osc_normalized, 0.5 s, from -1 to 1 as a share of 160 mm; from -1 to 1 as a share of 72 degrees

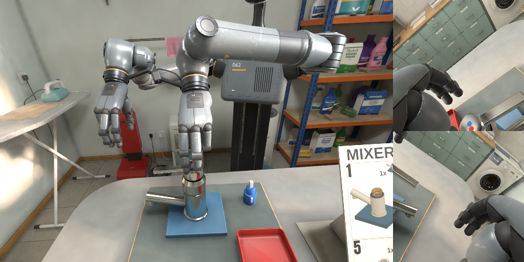R 635 -285 218, 0 0 -100, 97 23 0, 74, tips 17 2 123, 28 92 124, 6 92 125, -13 40 67. L 668 -71 215, 2 1 -100, -92 -39 -2, 75, tips 17 -1 124, 28 -93 125, 6 -92 125, -13 -40 67. Base. Camera 985 70 453, -82 -33 -46, -35 94 -4

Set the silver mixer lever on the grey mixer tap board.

[-0.003, -0.002, 0.000, 0.000, 0.000, 0.000, -0.95, 0.000, -0.043, 0.000, 0.001, 0.040, 0.003, 0.000, 0.043, 0.000, 0.000, 0.000, 0.000, -0.005, -0.004, -0.207, 0.000, 0.000, 0.000, 0.24, 0.001, -0.097, 0.000, -0.009, 0.110, 0.000, 0.000, 0.123, 0.001, 0.000, 0.000, 0.000, 0.000, 0.000, 0.000]
